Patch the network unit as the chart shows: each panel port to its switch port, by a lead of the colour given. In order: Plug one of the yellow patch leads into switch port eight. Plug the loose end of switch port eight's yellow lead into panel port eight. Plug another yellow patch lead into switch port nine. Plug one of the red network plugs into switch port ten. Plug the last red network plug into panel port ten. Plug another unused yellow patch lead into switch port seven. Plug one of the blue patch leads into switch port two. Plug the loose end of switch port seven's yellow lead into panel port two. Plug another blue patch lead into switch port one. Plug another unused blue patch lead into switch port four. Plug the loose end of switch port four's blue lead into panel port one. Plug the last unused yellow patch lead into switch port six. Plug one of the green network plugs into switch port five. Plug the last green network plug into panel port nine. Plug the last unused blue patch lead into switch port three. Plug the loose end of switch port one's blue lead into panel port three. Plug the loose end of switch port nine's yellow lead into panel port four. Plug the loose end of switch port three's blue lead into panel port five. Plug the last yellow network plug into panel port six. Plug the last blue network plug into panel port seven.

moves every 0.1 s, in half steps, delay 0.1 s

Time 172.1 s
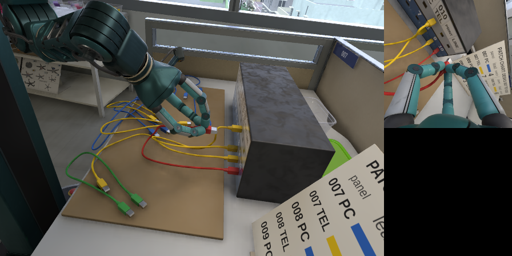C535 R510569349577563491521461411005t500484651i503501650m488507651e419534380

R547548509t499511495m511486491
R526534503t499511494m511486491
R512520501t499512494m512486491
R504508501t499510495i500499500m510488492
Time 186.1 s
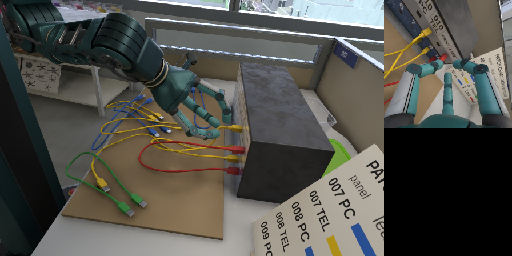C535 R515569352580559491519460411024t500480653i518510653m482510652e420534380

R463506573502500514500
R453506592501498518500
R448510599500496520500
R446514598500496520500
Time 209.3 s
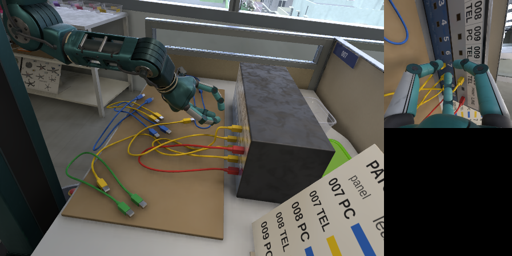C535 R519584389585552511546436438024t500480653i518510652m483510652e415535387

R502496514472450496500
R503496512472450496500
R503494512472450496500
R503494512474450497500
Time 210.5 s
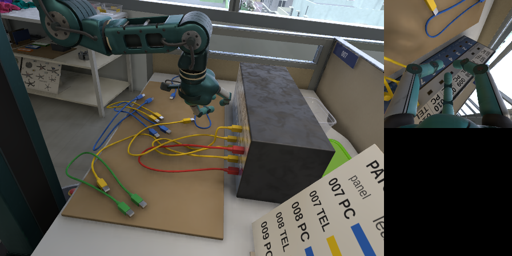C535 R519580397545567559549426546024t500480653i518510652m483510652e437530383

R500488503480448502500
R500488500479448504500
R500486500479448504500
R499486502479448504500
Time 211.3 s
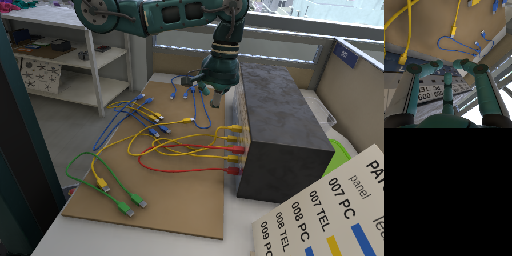C535 R518575397496586551497449586024t500480653i518510652m483510652e454522386

R500484500479448507500
R499484502479448507500
R499482502478448508500
R497482500480448510500
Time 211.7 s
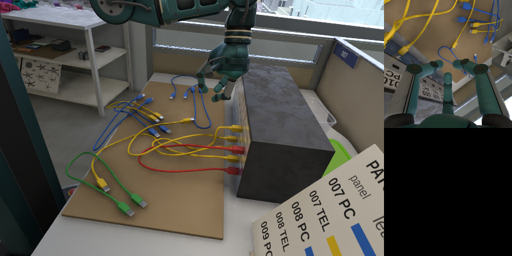C535 R517571397475591532465461585024t500480653i518510652m483510652e460519391

R499482502480448510500
R499484502479448511500
R499482502477450513500
R499484502479450514500
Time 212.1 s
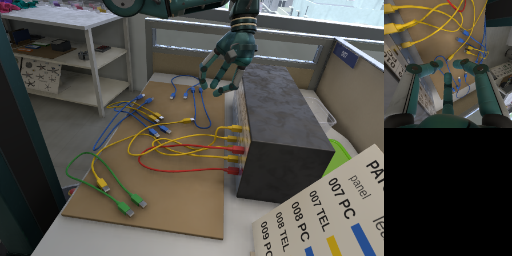C535 R516568396461592504437470571024t500480653i518510652m483510652e463516397

R499484502479450514500
R500484500479452514500
R502484501483460512500
R502488501487470510500
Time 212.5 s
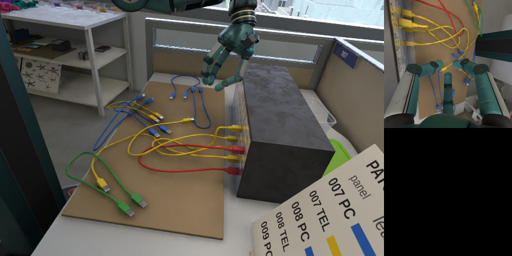C535 R516564395456586474417472548024t500480653i518510652m483510652e463514402

R501492498491480505500
R500496500495488503500
hold
R500500500
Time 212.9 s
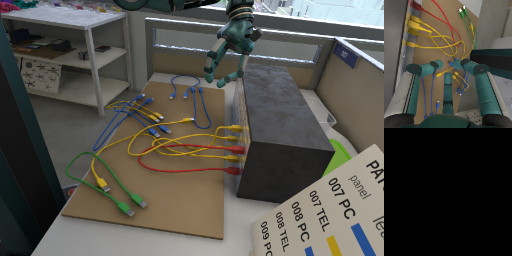C535 R516562395457581460412471536024t500480653i518510652m483510652e462514405

hold
hold
B501500503
B502500511
B504500524
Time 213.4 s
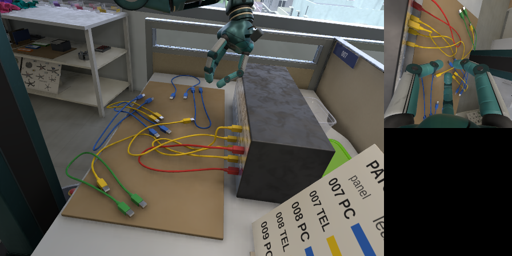C535 R516562395457581460411470536024t500480653i518510652m483510652e463514405

B507500537
R500500503 B510500548
R502502504 B512501557
B513501566
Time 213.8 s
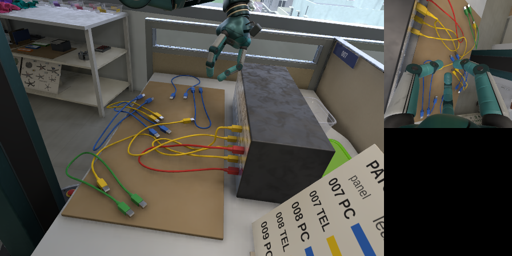C535 R518562408461581456408470527024t500480653i518510652m483510652e464514412

R500500503 B514501572
B515501575
B516501577
B516501578
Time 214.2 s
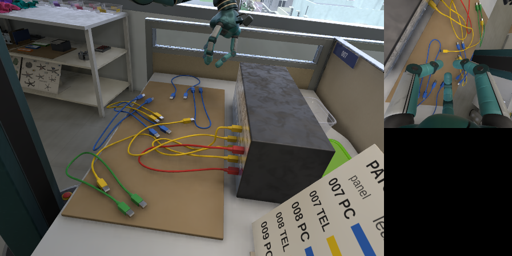C535 R517562435471581449405470507024t500480653i518510652m483510652e463514428

B515501576
B514501571
B513501565
B512501556
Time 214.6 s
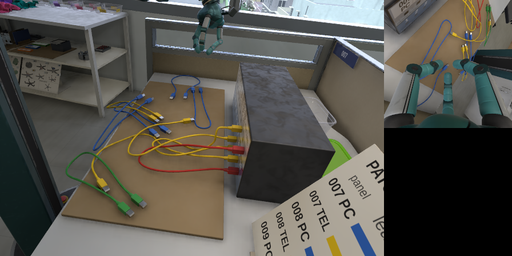C535 R511562463483581444406470486024t500480653i518510652m483510652e459514444

B509501546
R501500498 B507500535
B505500523
R501498496 B502500511
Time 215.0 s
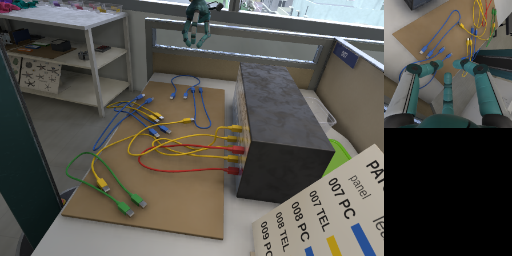C535 R503562480491581442409470472024t500480653i518510652m483510652e455514454

hold
hold
hold
hold
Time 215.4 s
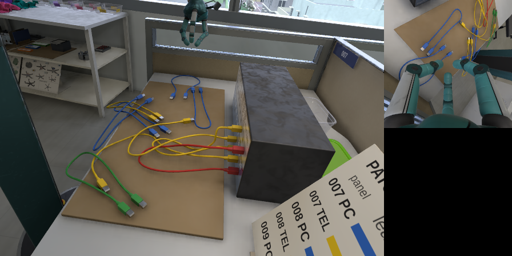C535 R502562481492581442409470471024t500480653i518510652m483510652e454514455

hold
R499518494
R497538488
R495560478
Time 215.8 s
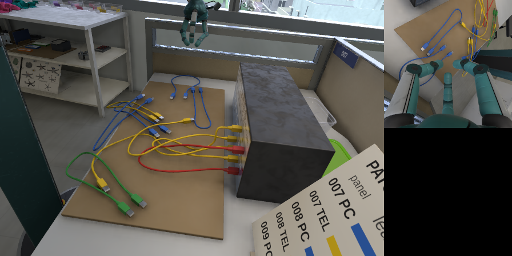C535 R502563481492581442409470471024t500480653i518510652m483510652e454514454

R495576473498500499500
R495584468
R494582469
R494568472503498500500
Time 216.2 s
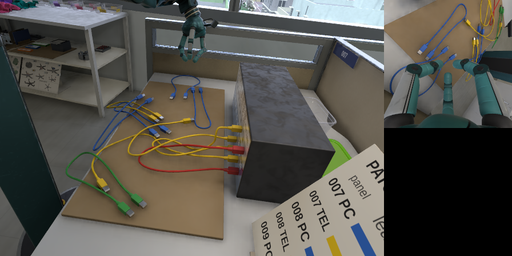C535 R501578475492580441409470471024t500480653i518510652m483510652e453518450

R495550481
R496532486
R498516493
R500508497
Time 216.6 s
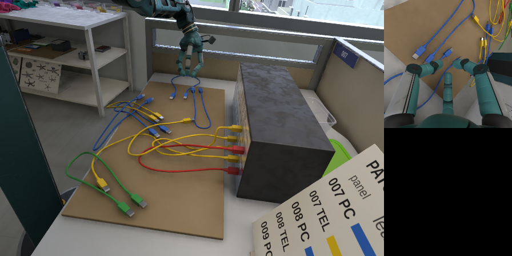C535 R500590471493581441409470470024t500480653i518510652m483510652e452520447

hold
hold
hold
R499522469500498500500
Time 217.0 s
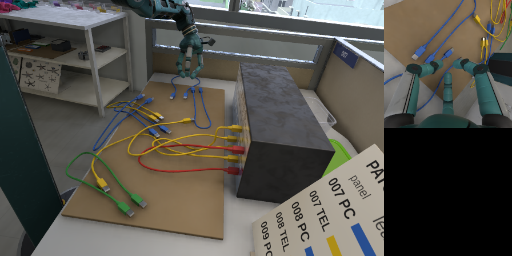C535 R500591471493581442409471470024t500480653i518510652m483510652e451520447

R499546443500496500500
R496552443500496500500
R497546465
R498542480
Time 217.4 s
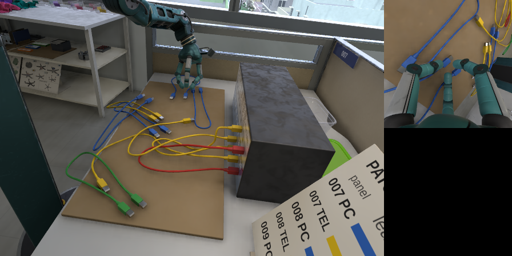C535 R499599461494581442410470468024t500480653i518510652m483510652e449524441

R499536489
R500520497
hold
R497508498t500501501i498499500m502499500
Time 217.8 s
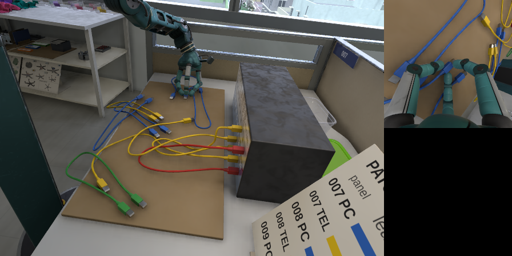C535 R500604459495581441410471468023t500482652i518510652m483510652e450524441

Rt500504500i496497500m504498500
hold
Rt500504500i495497500m504498500
Rt500499500i495497500m499500500
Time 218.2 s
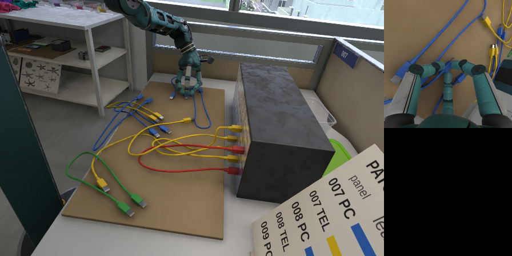C535 R500605459495581442410472468017t500484652i514508653m485509652e450524441

Ri495497500
Ri495497500
Ri497498500
Rt500503499i494497497m505497498
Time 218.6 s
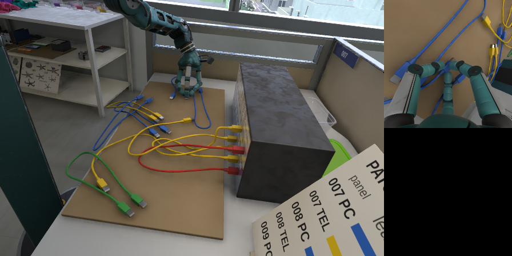C535 R500605459495581442410471468014t500483652i510506653m485509652e450524441

Rt500505498i492496495m507496497
hold
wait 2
R497508500
hold
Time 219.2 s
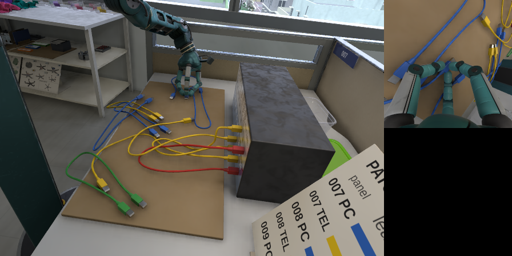C535 R500605459495581441410471468012t500484652i509505652m486508652e450524441

hold
R497504498
R497500498t500502499i497498498m503498498
Rt500499500i503502500m499500500
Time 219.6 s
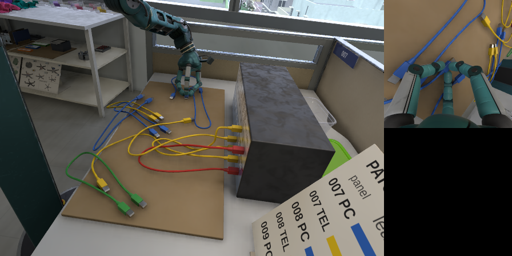C535 R500605459495581441410471468011t500484652i509505652m486508652e450524441

R498500499t500497501i508505501m497502501
Rt500497501i509505502m497502501
R498500496t500496501m497502501
R498504496i502501500m499501500
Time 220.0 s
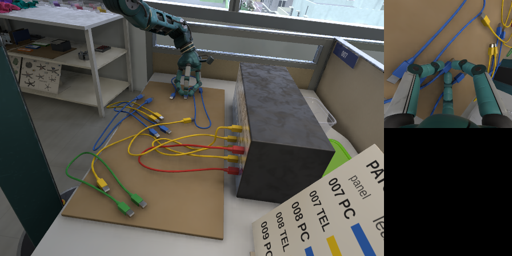C535 R499605459495581442410471468020t500482652i516509652m484509652e450524440

R500508497
Rt500497502
Rt500499501i498499500m502499500
Rt500502501i496498500m503498500
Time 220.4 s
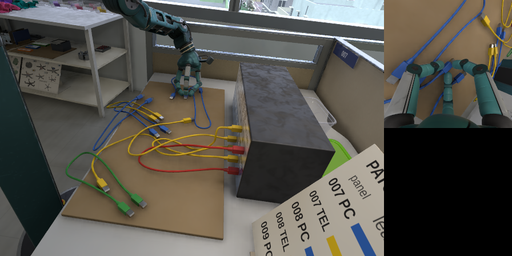C535 R499605459495581442410471468021t500482652i517510652m484510652e450524440

Rt500503501
Rt500503501i496498500m501499500
Rt500498500i496498500m499501500
Rt500497500i496498500
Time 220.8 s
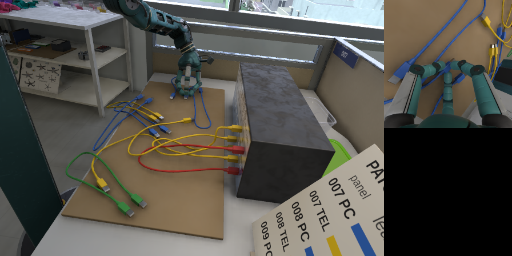C535 R500605459495581442410471468015t500485652i513507652m485509652e450524440

Ri496497500
Ri498499500
Rt500503499i494497497m505497498
Rt500504498i493496495m507496497
Ri493496496
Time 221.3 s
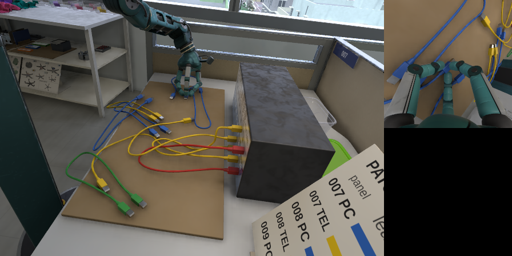C535 R500605459495581441410471468013t500484651i510506653m485508652e450524440

R498508499t500503499
hold
R498508499
hold
hold
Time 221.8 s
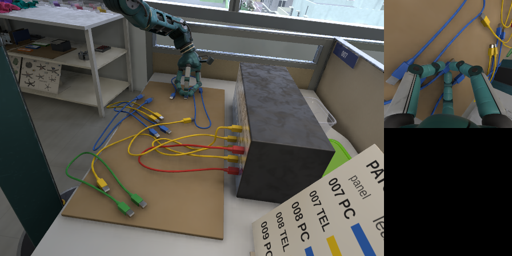C535 R499605459495581441410471468012t500484651i510506652m486508651e450524441

R500502500
R502494501
R504488501
R504484501501500498500t500505498i497498498m506496497
R503482502t500506497m507495496
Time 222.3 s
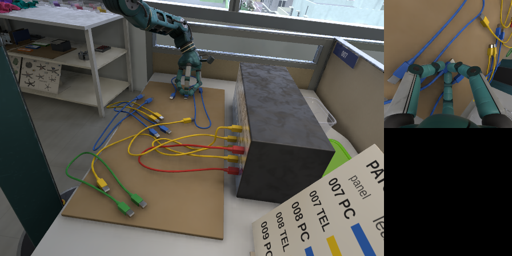C535 R500604459495581441410471468009t500484651i505503650m486508651e450525440

R503478502498500499500t500507497i498499499m508494495
R505474504t500507497m509494495
R505470504m509493495
R503460502500502500500t500507497m508493495
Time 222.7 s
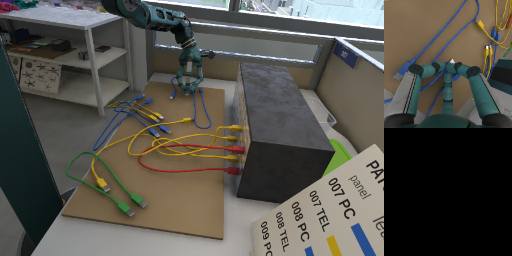C535 R501599459495581441410472468008t500485651i505503649m487508651e449525439

R503448500i499499500m508493495
R498432496m508492495
R495422493502504501500t500509496i498499499m509491494
R495428491510518500500t499510495i497498498m511490493
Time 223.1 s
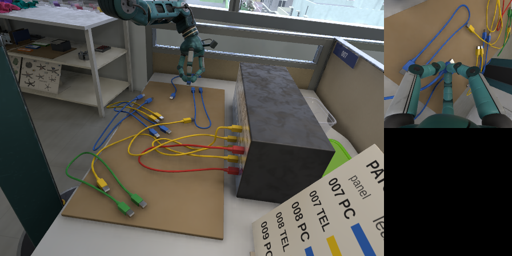C535 R501588459495581442409472469007t500485651i505503650m487508651e447527437

R498446486518534499500t499511494i495497497m512489492
R504472485524546499500t499511495i496497498m512489492
R509490489525552497500t499511495m512488492
R512500491527552495500t499509496i500499500m510489493
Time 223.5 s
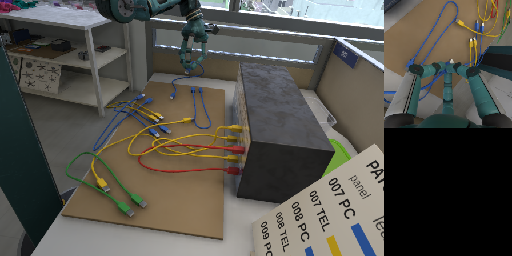C535 R500576457484588455404476486006t500485651i504502649m487508651e448528433

R513502493525552494500t499508496i502501501m508490494
R515502491524552496500t499508496i503501501m508490494
R513500490524552496500t499508496m508490494
R512502491525552497500t499508496m508490494
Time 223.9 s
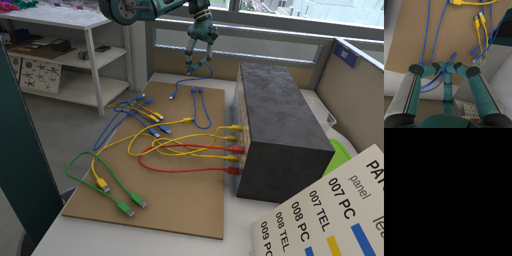C535 R503577456475595481404478519007t500485651i505503650m487508651e450528429

R510502490525552497500t499508496m508490494
R510502490522552497500t499508496m508490494
R512502491522554497500t499508496m508490494
R510502490524552499500t499508496m508490494
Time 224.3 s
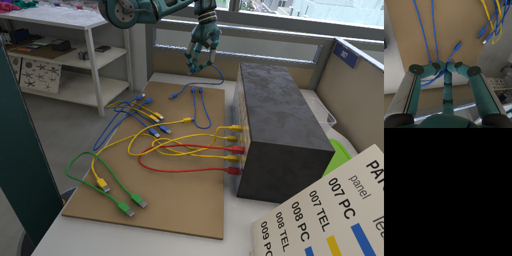C535 R505577455475596509418474550008t500485651i506504650m487508651e451529424

R510502490524552499500t499508496i499499500m508490494
R509502492522554497500t499508496m508490494
R509502492521554499500t499508496m508490494
R509500492523552500500t499508496m508490494
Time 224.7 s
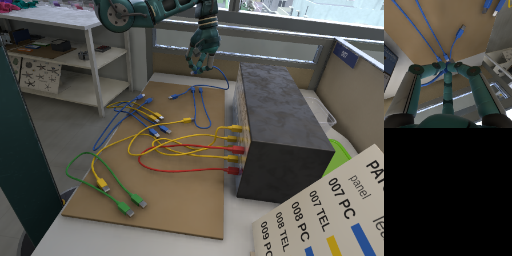C535 R508578454485593534442464573008t500485651i506504651m487508651e448531419

R509500492523552500500t499508496m508490494
R509502492522554502500t499508496m508490494
R509502492522550502500t499508496m508490494
R507500495513532500500t499508496m508490495
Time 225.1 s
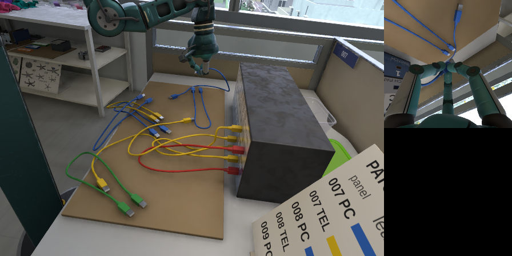C535 R510578453501585552474450583008t500485651i506504651m487508651e444533415

Rt499508496m508490495
Rt499508496m508490494
Rt499508496m508490494
Rt499508496m508490494
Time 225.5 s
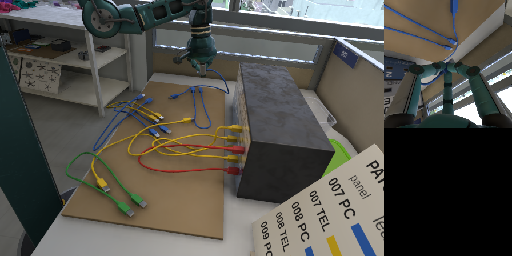C535 R511578453509582556486445583008t500485651i506504651m487508651e442533414

Rt499508496m508490494
R501500498503506500500t499508496m508490494
R504500495512524501500t499508496m508490494
R507500491519544502500t499508496m508490494
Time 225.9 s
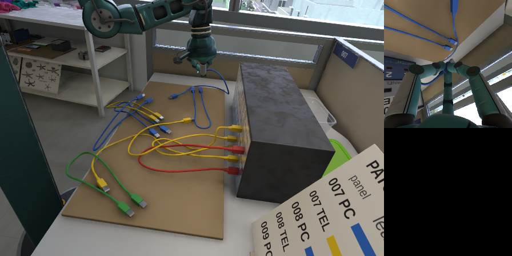C535 R511578453510582556487445582008t500485651i506504651m487508651e442533414

R509502489520552503500t499508496m508490494
R510500490523554503500t499508496m508490494
R510500490523554503500t499508496m508490494
R510500490522554505500t499508496m508490494
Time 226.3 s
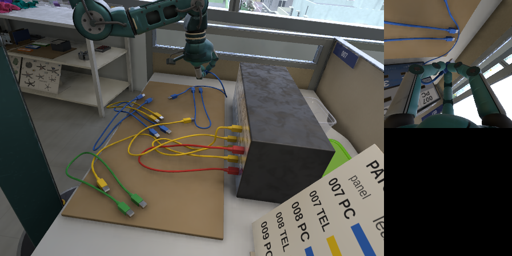C535 R514577451529574561516433573008t500485651i506504651m487508651e437534411

R509500489523554506500t499508496m508490494
R509500489523554506500t499508496m508490494
R509498489523552506500t499508496m508490494
R509498489524552509500t499508496m508490494
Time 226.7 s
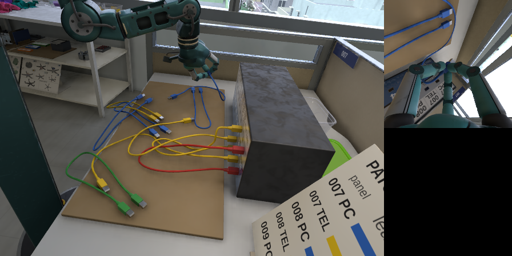C535 R517577448551565557544424548008t500485651i506504651m487508651e431535409

R509498489524552509500t499508496m508490494
R509498492524552509500t499508496m508490494
R509498492524552509500t499508496m508490494
R509496489524552509500t499508496m508490494
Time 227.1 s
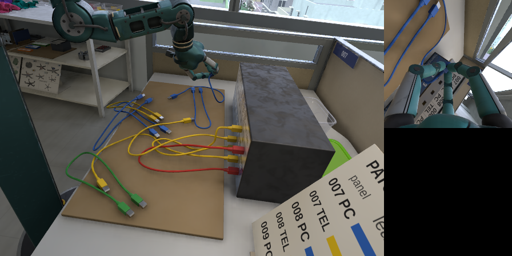C535 R519577446567560544561422514008t500485651i506504651m487508651e427535408

R507496488525552510500t499508496m508490494
R510496487525552510500t499508496m508490494
R510496487525550510500t499508496m508490494
R510494487525550510500t499508496m508490494
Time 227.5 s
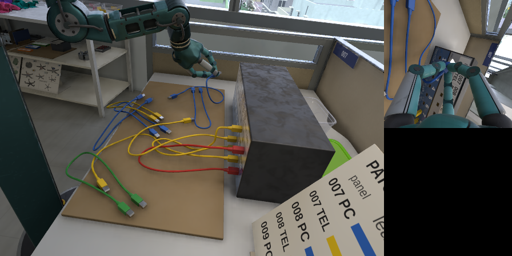C535 R521576443577558527564428475008t500485651i506504651m487508651e425536407

R511494486525550510500t499508496m508490494
R511494486528550509500t499508496m508490494
R510494485528550509500t499508496m508490494
R510496485527550511500t499508496m508490494
